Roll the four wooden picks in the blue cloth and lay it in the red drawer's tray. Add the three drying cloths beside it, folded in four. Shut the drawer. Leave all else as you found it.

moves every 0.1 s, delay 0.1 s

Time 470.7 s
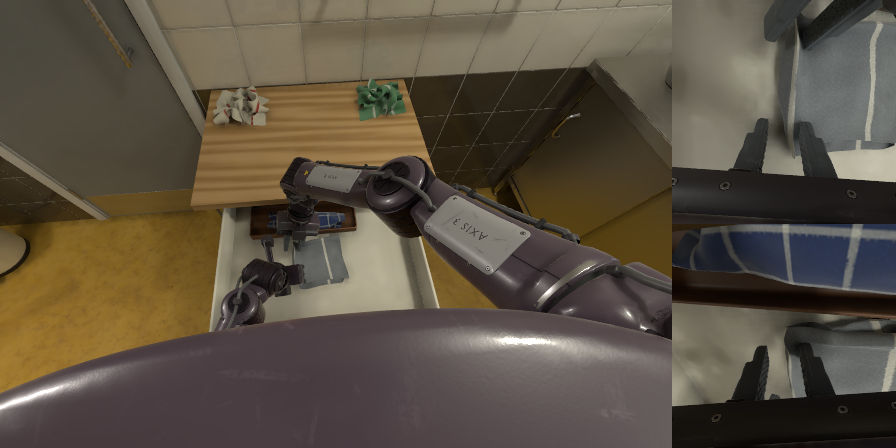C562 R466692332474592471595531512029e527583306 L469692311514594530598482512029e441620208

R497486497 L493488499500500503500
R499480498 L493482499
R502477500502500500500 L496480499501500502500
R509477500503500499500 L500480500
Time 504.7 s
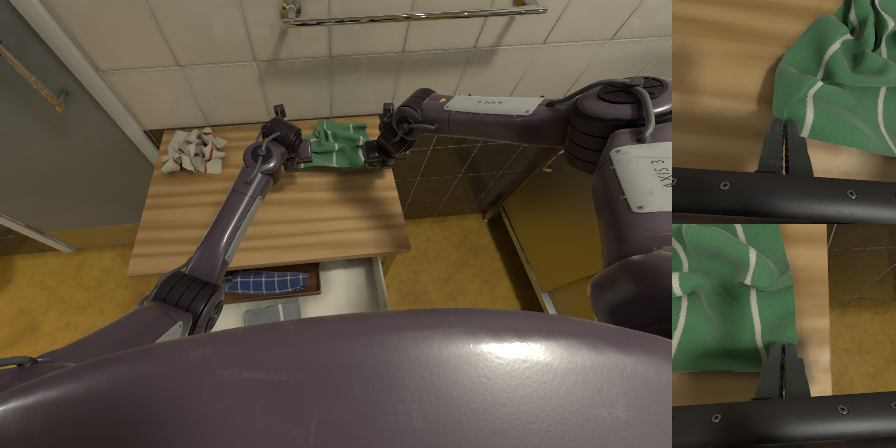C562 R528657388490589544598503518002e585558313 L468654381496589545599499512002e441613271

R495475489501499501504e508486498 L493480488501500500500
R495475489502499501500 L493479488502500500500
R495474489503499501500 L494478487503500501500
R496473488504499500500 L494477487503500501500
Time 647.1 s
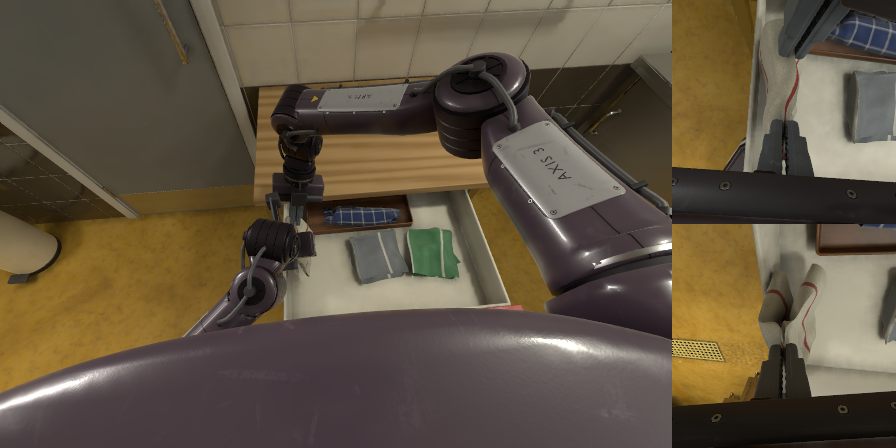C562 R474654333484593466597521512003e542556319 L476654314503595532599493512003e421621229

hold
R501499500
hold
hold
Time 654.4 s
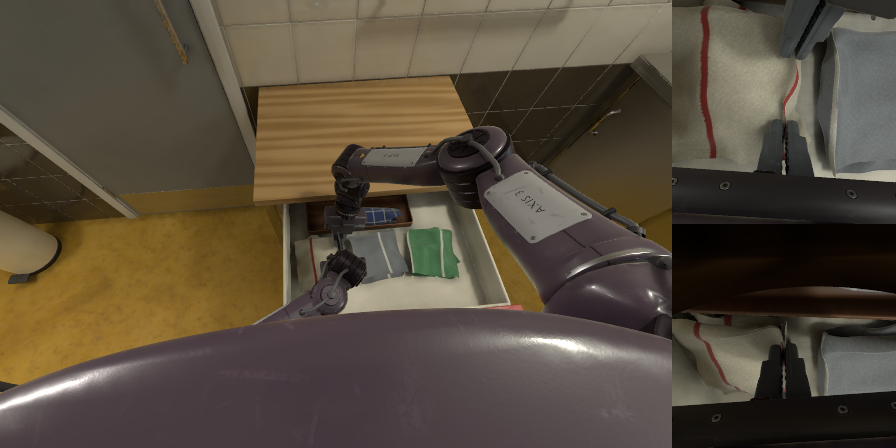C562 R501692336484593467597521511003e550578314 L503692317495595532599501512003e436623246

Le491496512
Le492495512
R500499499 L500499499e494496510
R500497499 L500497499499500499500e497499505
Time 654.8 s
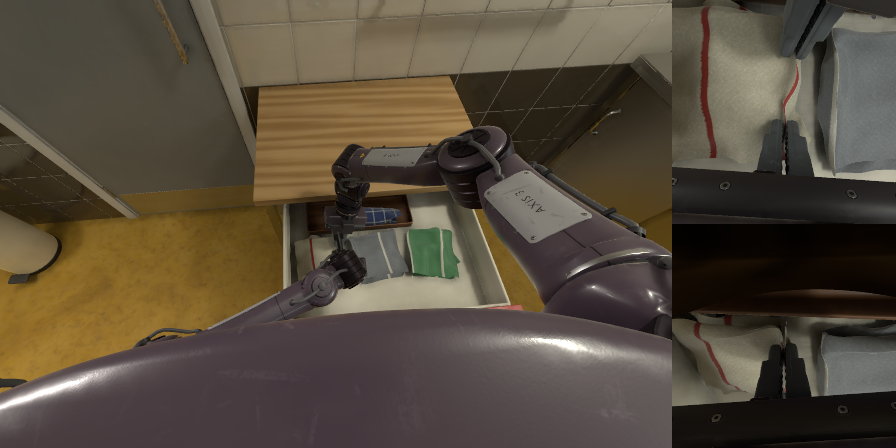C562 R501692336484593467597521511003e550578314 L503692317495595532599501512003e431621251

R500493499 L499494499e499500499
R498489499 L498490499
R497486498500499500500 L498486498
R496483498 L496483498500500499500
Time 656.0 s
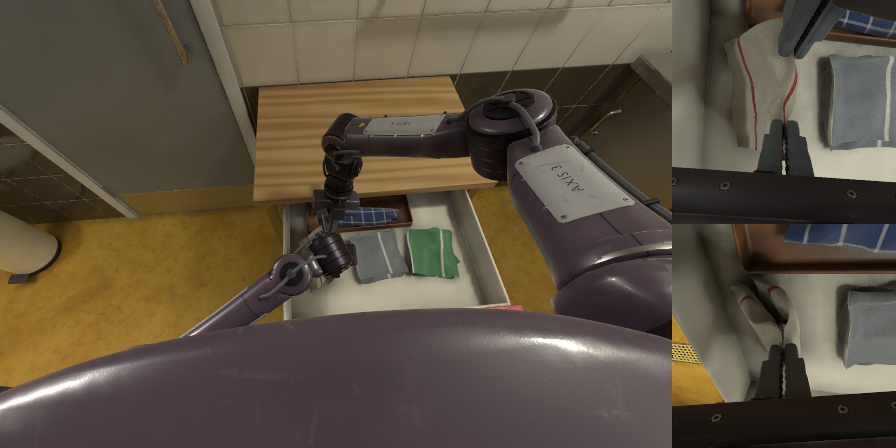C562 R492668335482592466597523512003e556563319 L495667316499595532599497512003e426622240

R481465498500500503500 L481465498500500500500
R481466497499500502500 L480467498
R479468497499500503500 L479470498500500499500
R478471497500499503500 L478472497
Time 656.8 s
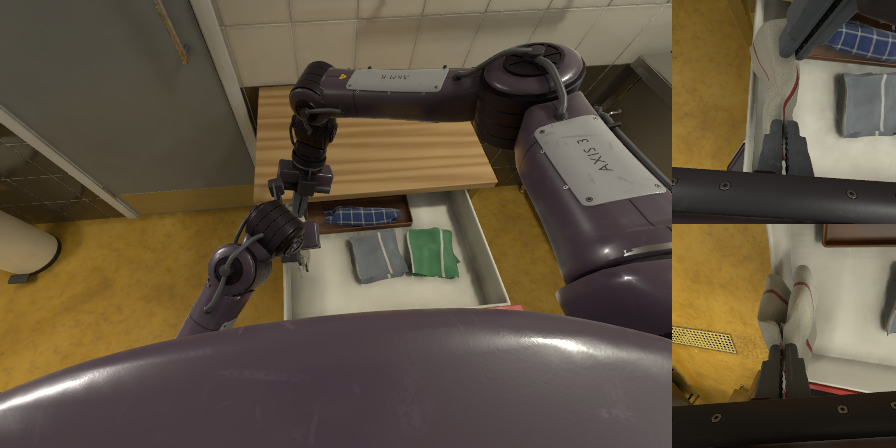C562 R473641333475590465594531512003e551553320 L476641314501595532599495511003e435623223

R476490496500500503500 L476490497500499500500
R477496496 L476496496
R477499497500500501500 L476499496500500500500
R476499497 L477499497
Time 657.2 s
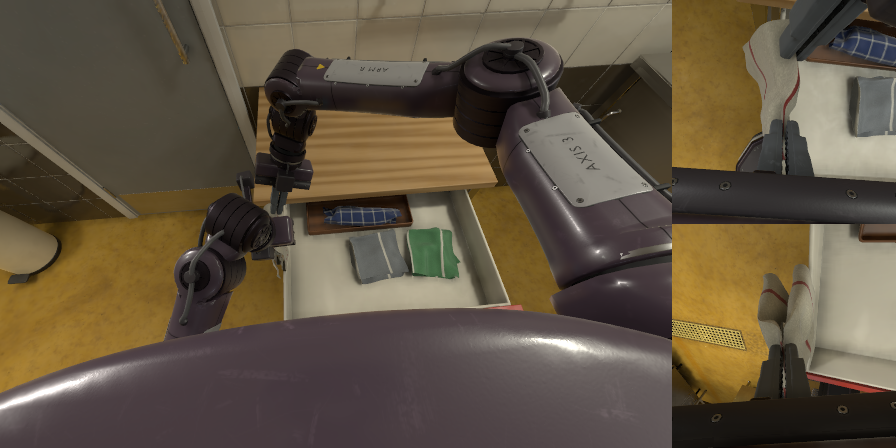C562 R463638331472589464593534511003e543553319 L465637313501595532599495512003e440623216

R478499497 L478499497
R481499497 L481500497
R486499497 L486500497
R492500498 L492500498
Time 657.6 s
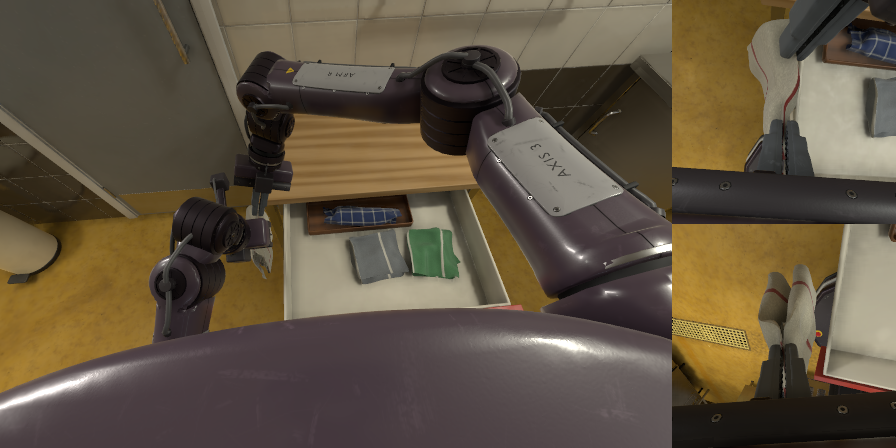C562 R453638330472589464593534512003e534554317 L456637312502595531599494512003e445622212

R497502499 L497501499
R500505499 L500505499
R502509499 L501510499
R502513499 L501514499
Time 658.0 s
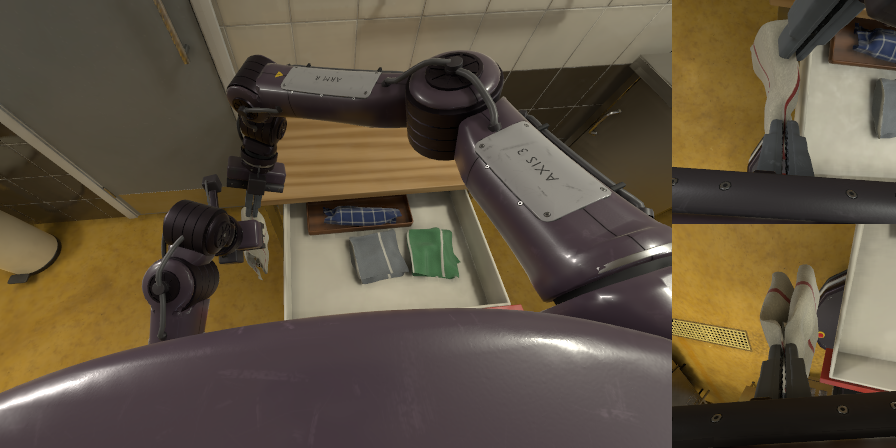C562 R451640330472589464593534512003e532556316 L454639312501595532599495512003e445622211

R501515499 L501515499
R501516499 L501516499
R501515499 L501515499
R501512499 L502512498
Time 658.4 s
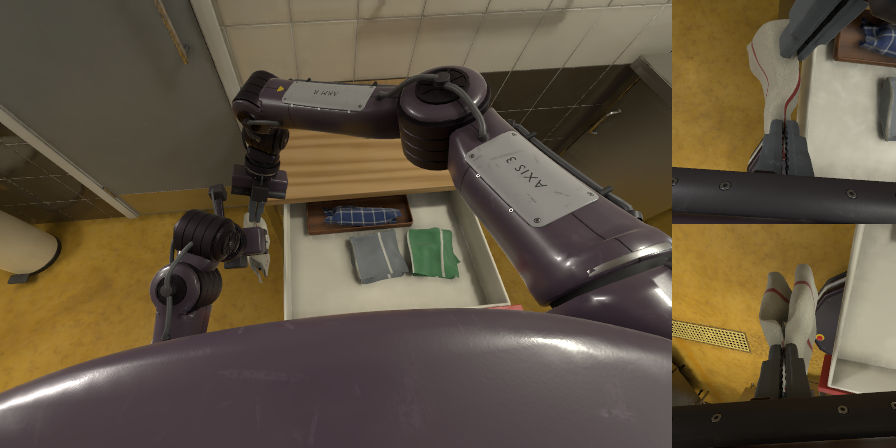C562 R452647330472589464593534512003e530560315 L454646312501595531599495512003e442621208

R501508499 L502508498
L501504499
R502500499
hold
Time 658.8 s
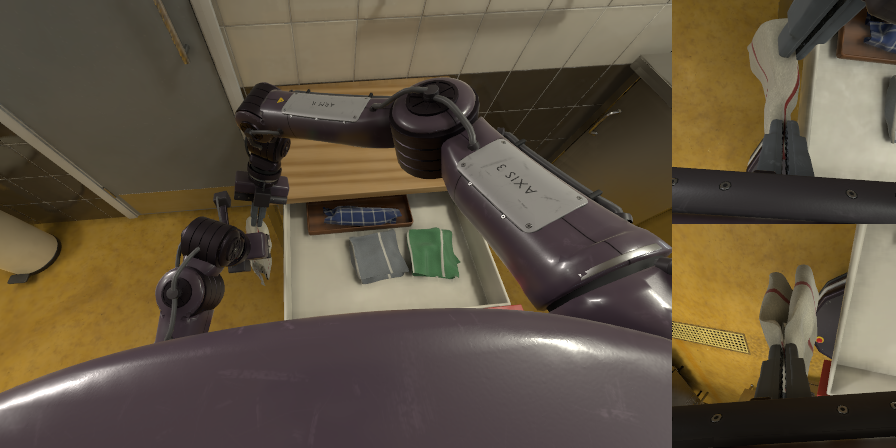C562 R451650330472589464593534512003e529561314 L454650312501595532599495512003e441620207

hold
hold
hold
L502499499
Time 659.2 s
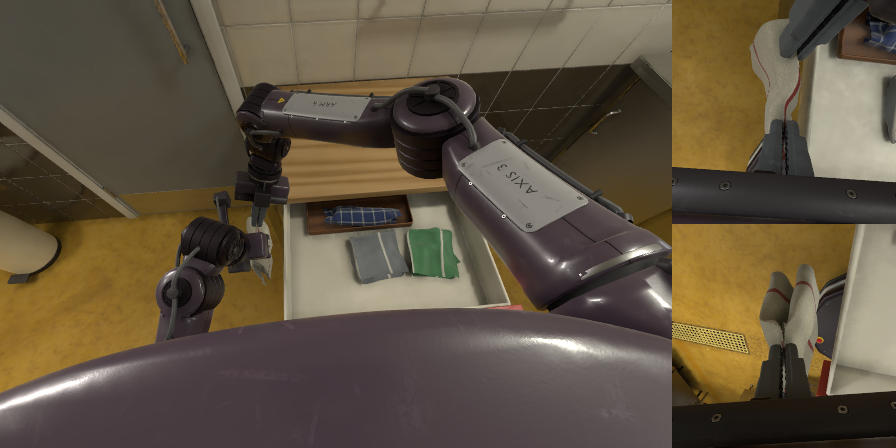C562 R452650330472589464593534512003e530561314 L454650312501595532599495512003e441620207

hold
L502499499
hold
hold
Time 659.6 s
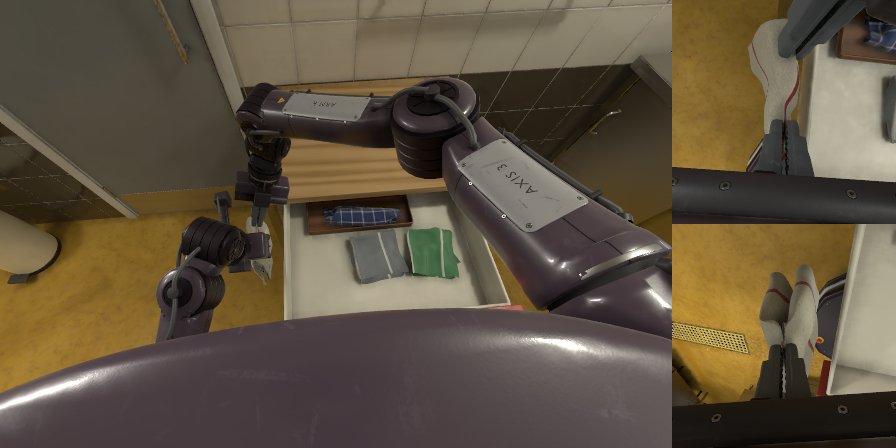C562 R452650330472589464593534512003e530561314 L454650312501595532599495512003e441620208

hold
R503501499 L503502499
R506504499 L506505499
R510507500501500499500e504500502 L509507500
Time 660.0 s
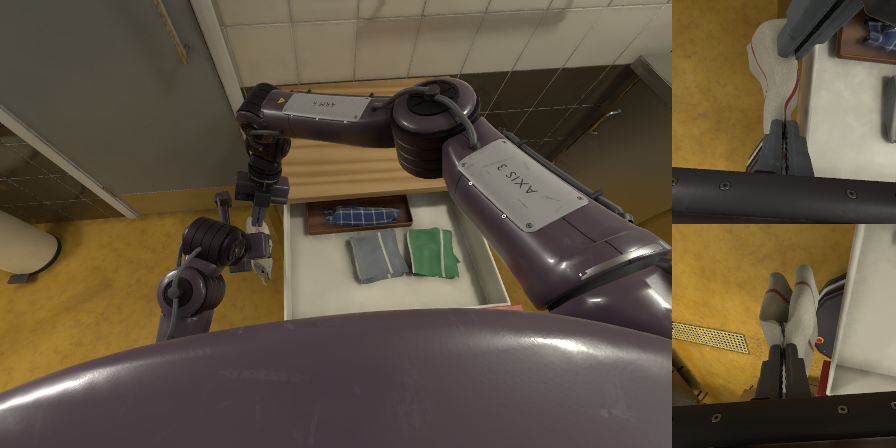C562 R452651330472589464593534512003e530562315 L455650312501595532599495512003e439620208

R512509500e505500503 L511509500
R514510500500501498500 L513511500
R515512499 L515512500
R515512500501500498500 L515512499501500500500
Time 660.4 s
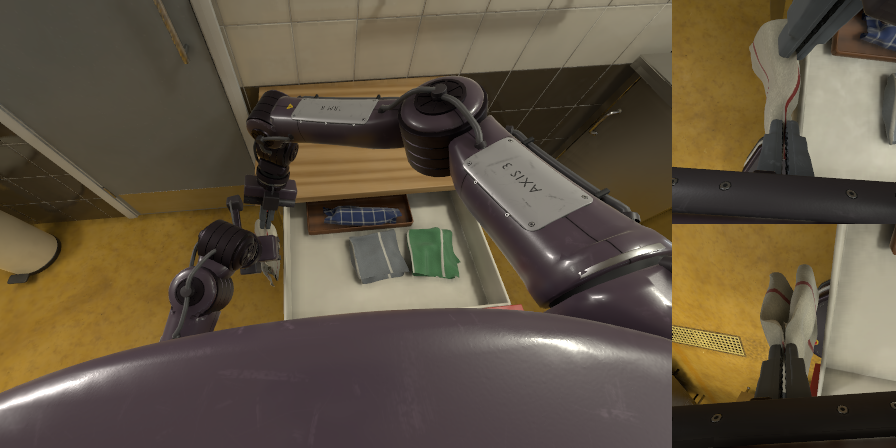C562 R457655331474590465594532511003e534562316 L460655312501595532599495512003e432620210

R516512500 L516512499
R516511500501500498500 L516511500
R517511500 L516511500
R517510500500500498500 L516510499
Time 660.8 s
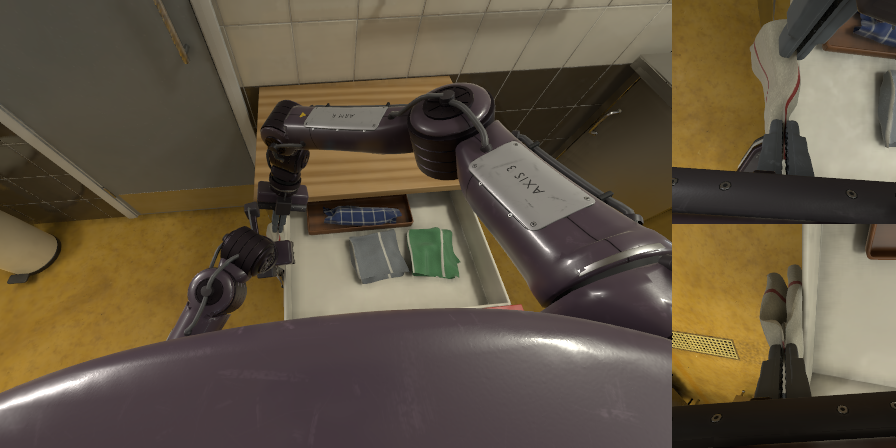C562 R464661331476591466595529512003e537564316 L466660313501595532599495512003e425620215

R517510500 L517510499
R516510499500500498500 L517510500500500501500
R517510499 L517510500
R517510500501500498500 L516511500
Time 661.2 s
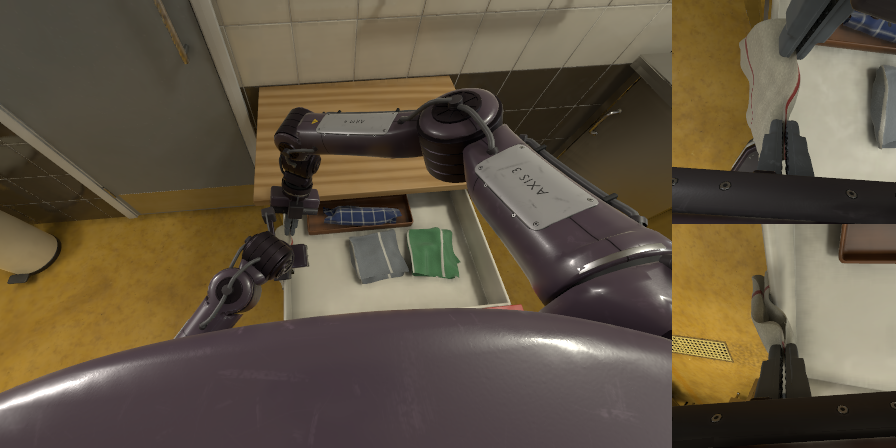C562 R471666331479591466596526512003e541566317 L473665313500595532599496512003e420620223

R516510500 L516511499
R515511500500500499500 L515511499500500501500
R514513500500500499500 L514512500
R512514501 L513514501
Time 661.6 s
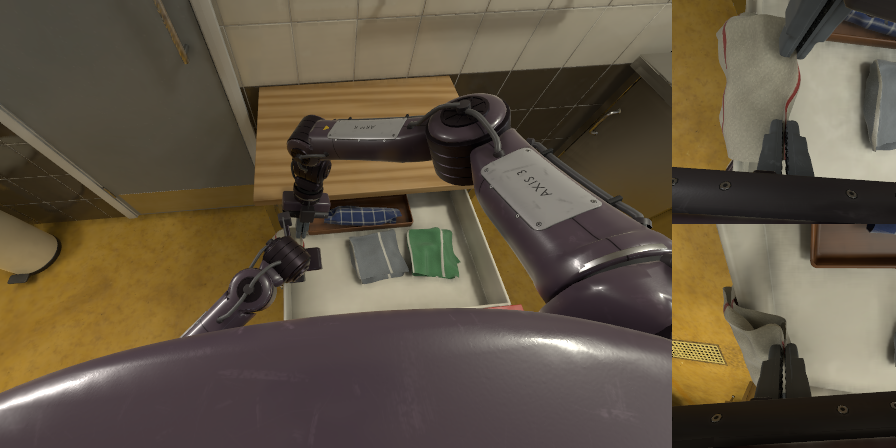C562 R477671332481592466596524512003e543569317 L479671313499595532599497512003e418620230

R512514501500500499500 L512514501
R512514500 L512514500500501501500
R511514500501500499500 L512514500
R511514500 L511514500
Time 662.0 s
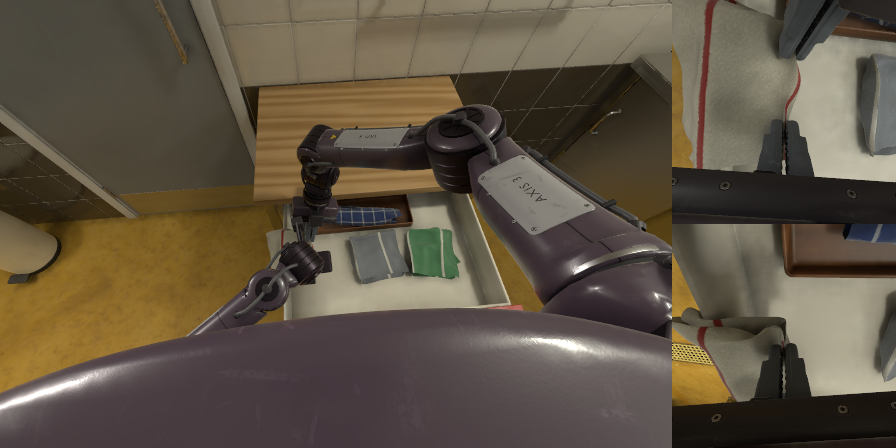C562 R482678333482592466597523512003e544572316 L485677314498595532599498512003e420620235

R511514500 L511514499
R511513500e497506499 L511514500500500501500
R511513500500500499500e495505497 L510514500
R510513501e495507496 L510513500
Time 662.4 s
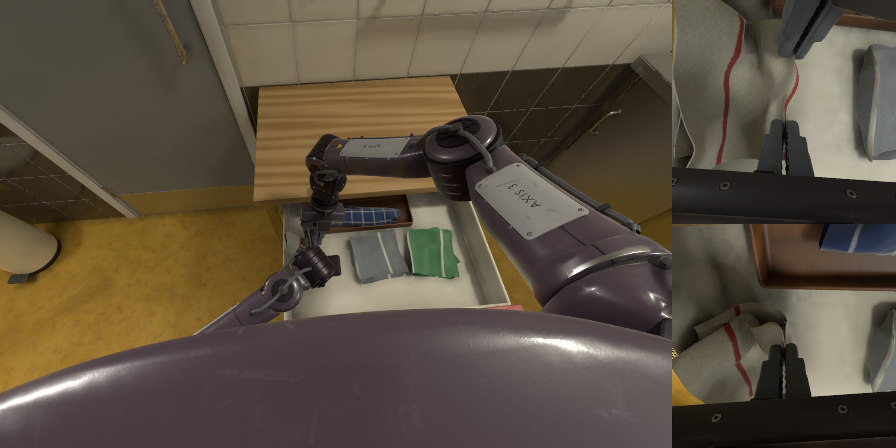C562 R487684333483593466597522512003e544575315 L489684315497595532599499512003e422621239

R509512500 L510512500500500500500
R510509500501500499500 L509509500
R510506500 L510506500500500501500
R510504500 L510504500
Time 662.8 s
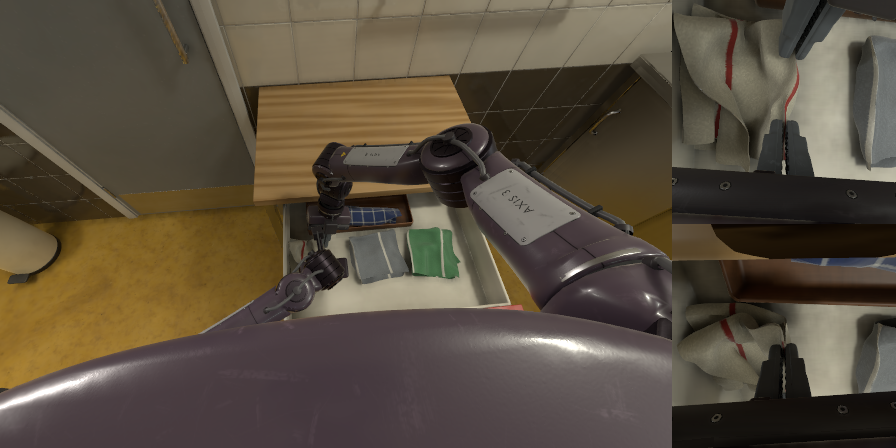C562 R491689334484593467597521512003e544577314 L493689315497595532599499512003e426621243

R510502500 L510502500
R509502500 L509502500
R509501500 L509502500
R509501500 L509502500
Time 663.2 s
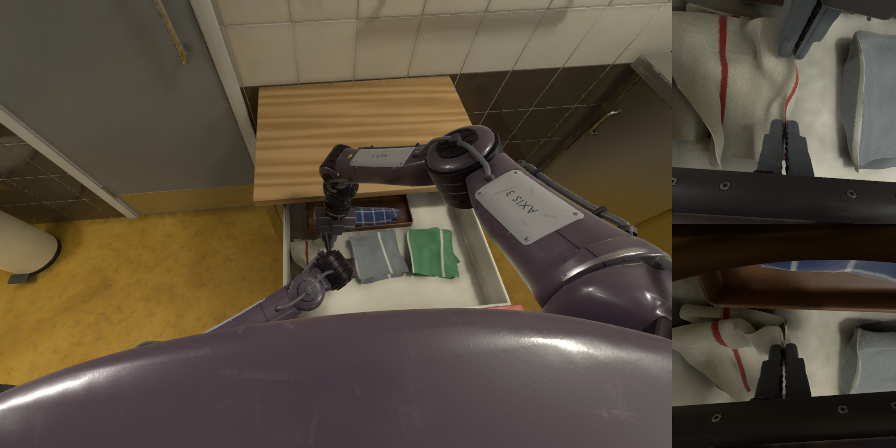C562 R495691334484593467597521512003e547578314 L497691315496595532599500512003e429622245

R508501500 L509501500
R509501500 L508501500
R509500500 L508500500
R508500500 L508500499
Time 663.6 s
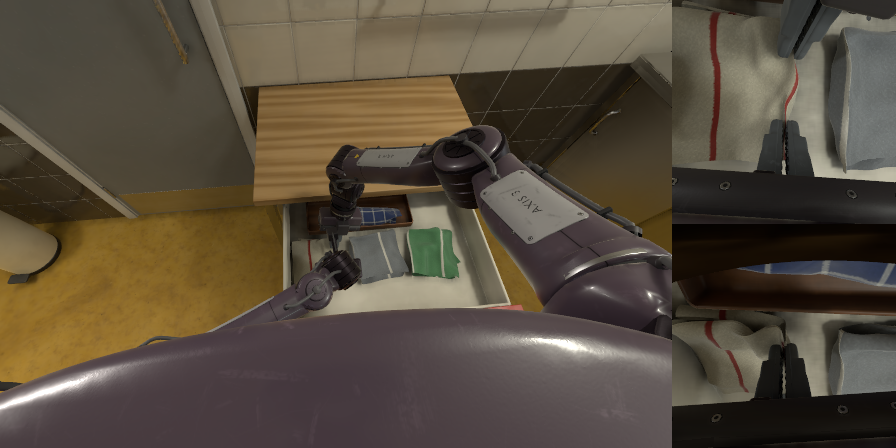C562 R499692335484593467597521512003e550578314 L501691316496595532599500512003e432622247

R507500499 L506500499
R505500499 L505500500
R504499500 L504499500
hold
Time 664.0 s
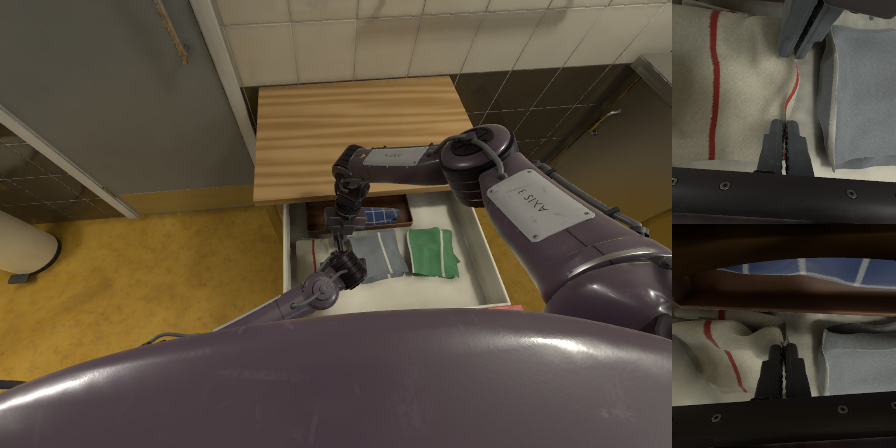C562 R501692335484593467597521512003e551578315 L504691316496595532599500512003e433622248

hold
hold
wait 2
L499500499
hold
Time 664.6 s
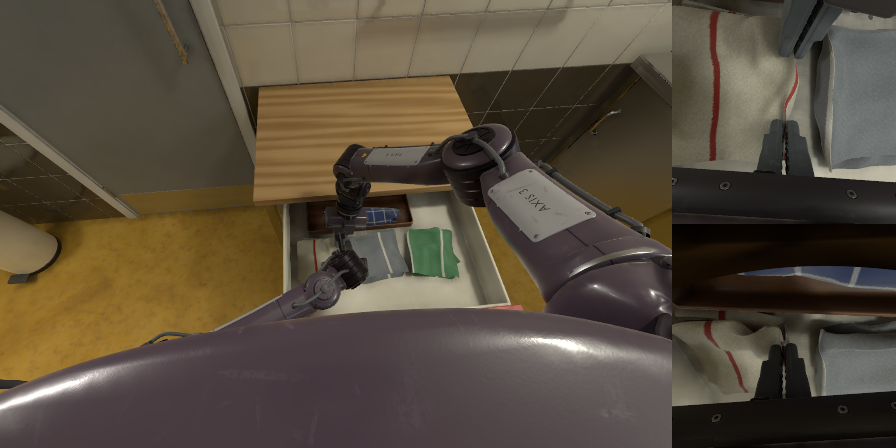C562 R502692335484593467597521512003e551578315 L504691316496595532599500512003e433622248

hold
hold
R500500498500500500517 L500500499499500500517
hold
L500499499500500500500
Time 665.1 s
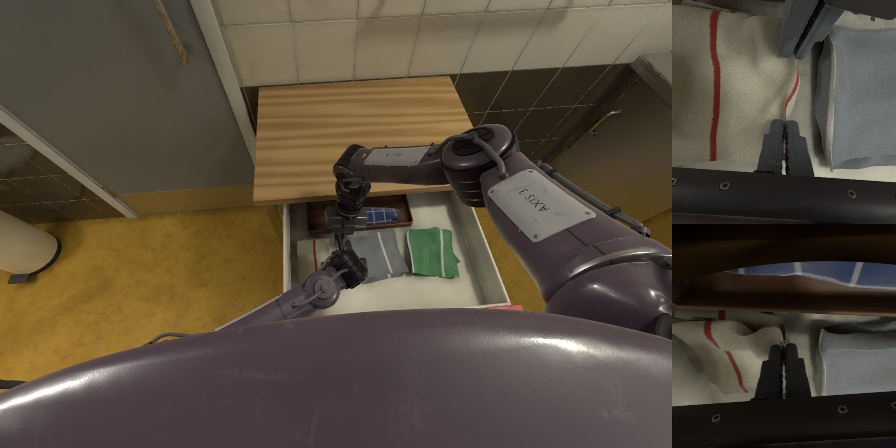C562 R502692335484593467597521512003e551578315 L504692316496595531599500512003e434622247

hold
hold
hold
R500499499
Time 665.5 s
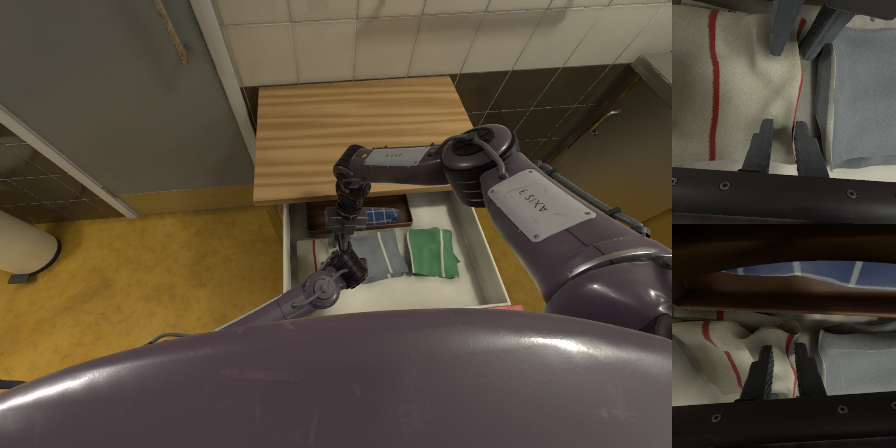C562 R502692335484593467597521512020e551578315 L504691316496595532599500512020e433622247

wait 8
R499499498
hold
hold
hold
R502499500 L500500499
R503499500500500499500 L501500499501500499500
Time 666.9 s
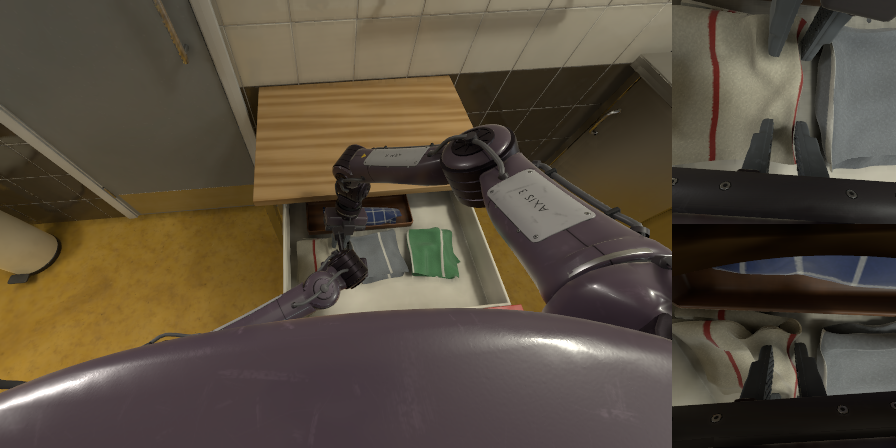C562 R502692335484593467597521512020e551578315 L504691316496595532599500512020e434622247

R503499500 L502500499
R502500499500500499500 L503500499500500499500
R504500499 L505500500
R505500498500500499500 L505500500500500498500
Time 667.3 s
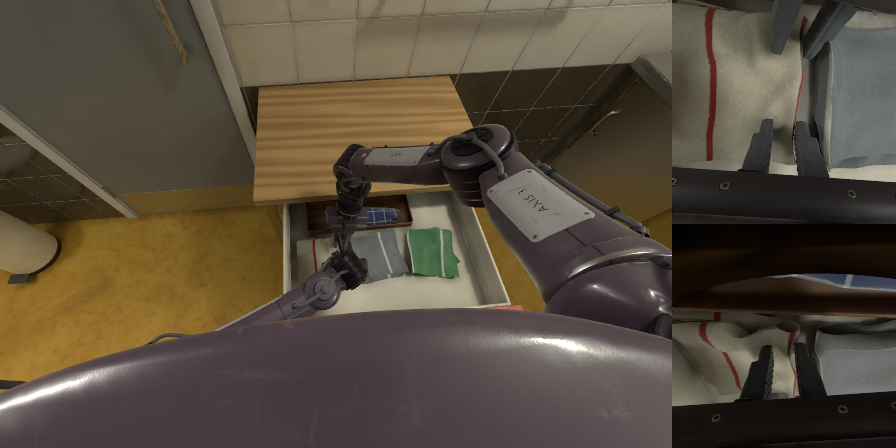C562 R503692335485593466597520512020e551578315 L505692316498595532599499512020e434622247

R506499499500500498500 L506499500
R507499499 L507499499500500497500
R507499500 L507499499500500497500
R508498500500500499500 L507499499501500498500
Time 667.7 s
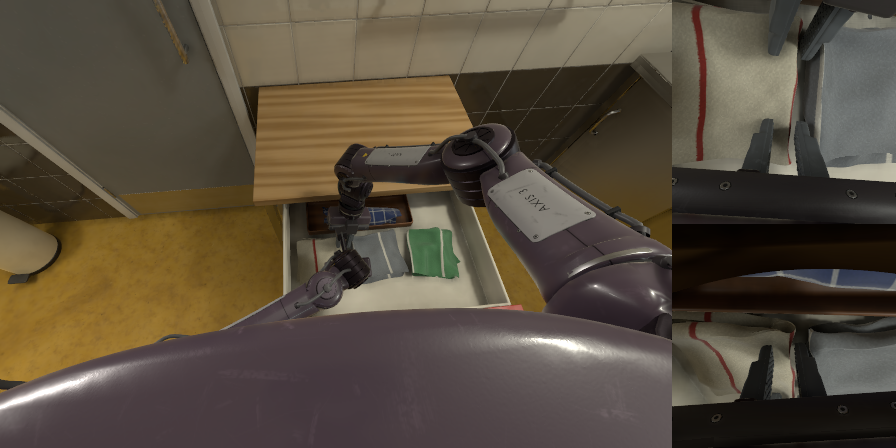C562 R506692335487593466598518512020e552577315 L508692316501595532599495512020e436623246

R507496499 L506497501501500498500
R505495499 L505495501
R505491500 L505491500
R505487500e508489503 L504487499
